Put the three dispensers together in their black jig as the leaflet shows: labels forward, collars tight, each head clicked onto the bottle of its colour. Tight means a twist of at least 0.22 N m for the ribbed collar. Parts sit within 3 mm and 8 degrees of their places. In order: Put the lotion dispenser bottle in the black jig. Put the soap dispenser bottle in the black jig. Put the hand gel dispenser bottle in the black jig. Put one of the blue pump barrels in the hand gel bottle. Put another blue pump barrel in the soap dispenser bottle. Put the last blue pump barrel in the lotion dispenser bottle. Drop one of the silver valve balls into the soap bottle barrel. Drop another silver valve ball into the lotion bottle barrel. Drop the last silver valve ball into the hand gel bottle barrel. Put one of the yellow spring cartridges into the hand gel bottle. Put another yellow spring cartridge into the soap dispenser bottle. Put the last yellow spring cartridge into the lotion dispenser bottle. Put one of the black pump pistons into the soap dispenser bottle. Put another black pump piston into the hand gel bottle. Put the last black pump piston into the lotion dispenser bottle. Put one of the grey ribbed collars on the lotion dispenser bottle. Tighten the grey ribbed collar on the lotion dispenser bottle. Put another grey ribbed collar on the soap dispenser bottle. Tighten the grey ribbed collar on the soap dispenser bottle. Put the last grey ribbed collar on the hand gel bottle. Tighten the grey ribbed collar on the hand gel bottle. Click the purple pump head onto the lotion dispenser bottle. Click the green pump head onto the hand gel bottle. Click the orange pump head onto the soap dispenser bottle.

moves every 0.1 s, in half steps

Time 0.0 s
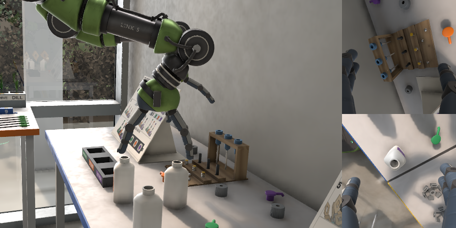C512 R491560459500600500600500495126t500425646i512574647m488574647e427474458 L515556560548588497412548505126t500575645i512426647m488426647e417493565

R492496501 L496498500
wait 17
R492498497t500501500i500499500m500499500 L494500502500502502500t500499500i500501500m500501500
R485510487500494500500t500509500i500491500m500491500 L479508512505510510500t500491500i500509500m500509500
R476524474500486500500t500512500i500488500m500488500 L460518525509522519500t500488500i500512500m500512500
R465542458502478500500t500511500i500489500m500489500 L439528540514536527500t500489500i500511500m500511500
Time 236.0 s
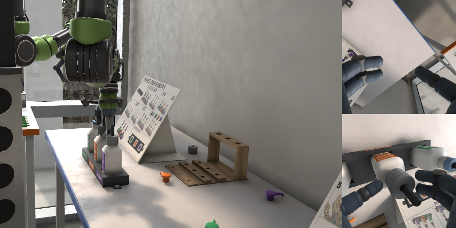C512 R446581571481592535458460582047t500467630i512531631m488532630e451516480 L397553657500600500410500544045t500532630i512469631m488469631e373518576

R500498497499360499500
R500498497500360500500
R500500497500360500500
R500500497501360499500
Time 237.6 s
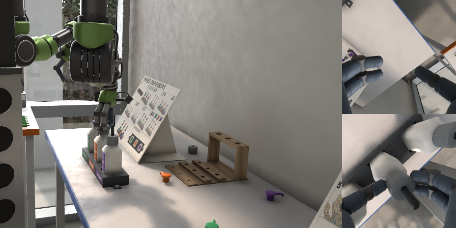C512 R446581570494592461485460409034t500474630i512524631m488525631e451518490 L397553658500600500410500544045t500532630i512469631m488469631e373518576

Rt500504498i500498499m500498499
Rt500510495i500495497m500494497
R500500497500506500500t500515493i500492496m500491496
R500500497500542500500
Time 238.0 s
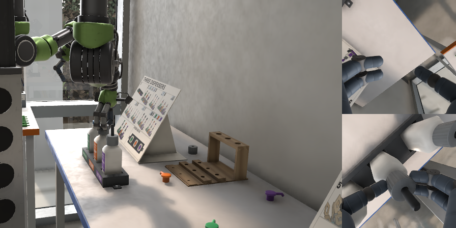C512 R446581570493592461483460410031t500476628i512523630m488525630e451518490 L397553658500600500410500544045t500532630i512469631m488469631e373518576

R501502496500586500500i500491496m500490496
R501502496500620500500
R500502497499634499500t500511495
R500500497499638499500
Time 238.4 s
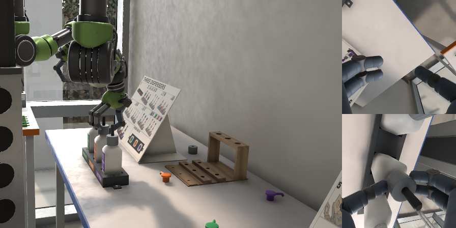C512 R446581570470592473430460440030t500477628i512523630m488525630e451517488 L397553658500600500410500544045t500532630i512469631m488469631e373518576

R500500497499640499500
R500500497500640500500
R500500497500640500500
R499500499500640500500
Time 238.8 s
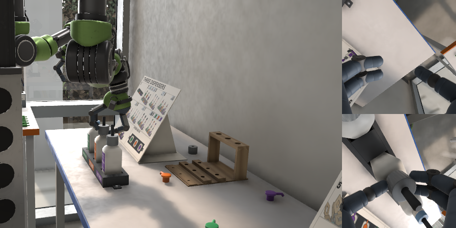C512 R445582570460592504409460510030t500477628i512523630m488525630e450517484 L397553657500600500410500544045t500532630i512469631m488469631e373518576

R499500499499640499500
R500500497499640499500
R501500499500640500500
R500500497500640500500
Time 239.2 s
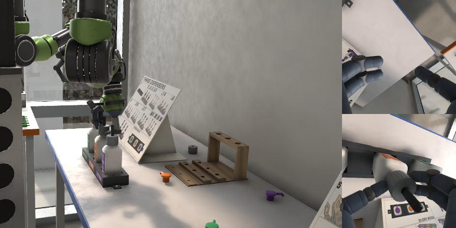C512 R445582571476592532446460574030t500477628i512523630m488525630e451516481 L397553658500600500410500544045t500532630i512469631m488469631e373518576

R500500497500640500500
R500500497499640501500
R500500497499640501500
R501500499500642503500
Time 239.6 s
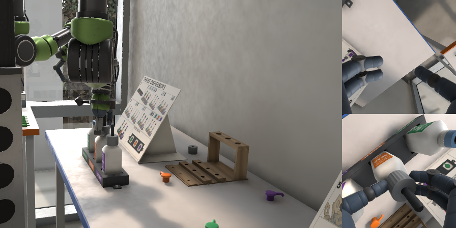C512 R446582571507592539517460590030t500477628i512523630m488525630e452516480 L397553657500600500410500544045t500532630i512469631m488469631e373518576

R500500497501642501500
R500500497500642500500
R500500497500640500500
R500500500501640501500
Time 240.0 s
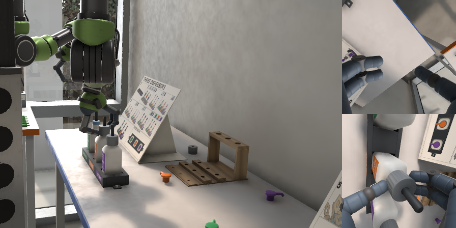C512 R447582571534592521578460549030t500477628i512523630m488525630e453516482 L397553658500600500410500544045t500532630i512469631m488469631e373518576

R500502500501640501500
R500502500501642501500t500510497m500489496
R500500500503642500500
R500500497501642499500
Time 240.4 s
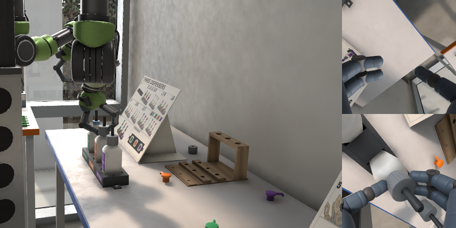C512 R447582570538592489588460475030t500476629i512523630m488524630e452517486 L397553658500600500410500544045t500532630i512469631m488469631e373518576

R501502499501640499500
R501502499501640499500
R501502499501636499500t500509496i500493497m500491496
R501500499501600499500t500503499i500497499m500497499
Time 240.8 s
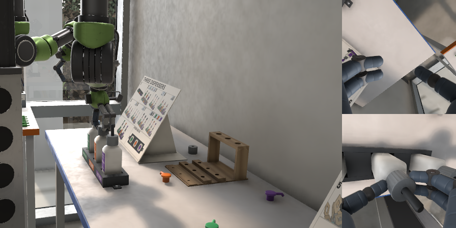C512 R446582570522592467551460423030t500476629i512523630m488524630e451517489 L397553658500600500410500544045t500532630i512469631m488469631e373518576

R501500499501550499500t500499500i500501500m500501500
R501498496500478497500t500498500i500502500m500502500
R501498496500420497500t500497500i500503500m500503500
R498498496501380499500t500496500i500504500m500504500
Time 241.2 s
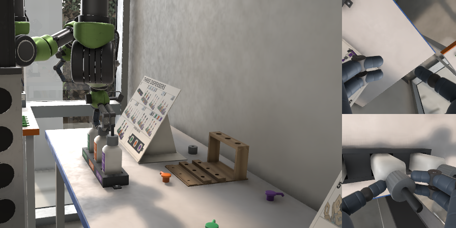C512 R447582570524592468554460426036t500473629i512525630m488527630e451517489 L397553658500600500410500544045t500532630i512469631m488469631e373518576

R499498499501366499500t500494500i500506500m500506500
R499498499501360501500m500503500
R499498499500360500500t500497501
R499498499499360501500
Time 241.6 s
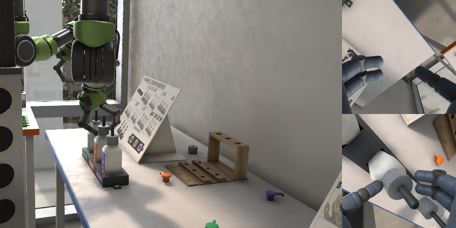C512 R447582570540592496591460489046t500468629i512531630m488531630e452517485 L397553658500600500410500544045t500532630i512469631m488469631e373518576

R499498499499360501500
R499500499499360501500
R497500497500360500500
R499500499500360500500i500500501
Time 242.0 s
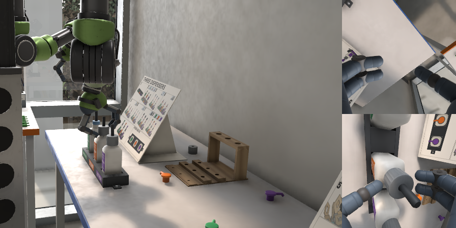C512 R447581571532592523576460552047t500467630i512531630m488531630e453516482 L397553658500600500410500544045t500532630i512469631m488469631e373518576

R500500497500360500500
R500498497499360501500
R497498497499360501500
R497500497499360499500
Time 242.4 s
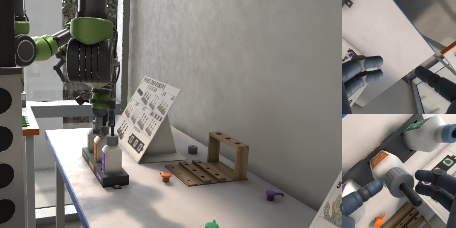C512 R446581571500592540504460592047t500467630i512531631m488531630e452516479 L397553657500600500410500544045t500532630i512469631m488469631e373518576

R497500497499360499500
R500500497499360499500
R500500497500360500500
R500500497501360499500
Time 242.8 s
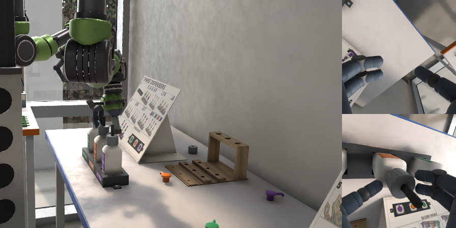C512 R446581571474592530443460571047t500467630i512531631m488531630e451516481 L397553657500600500410500544045t500532630i512469631m488469631e373518576

R500500497501360499500
R500498497500360497500
R500498497500360497500
R500498497500360497500
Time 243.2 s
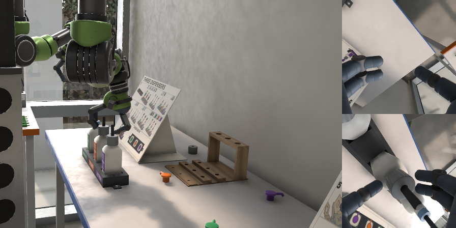C512 R445581571460592497408460497047t500467630i512531631m488531630e450517485 L397553658500600500410500544045t500532630i512469631m488469631e373518576

R500500497501360499500
R499500499500360500500
R499500499500360500500
R499498499501360499500
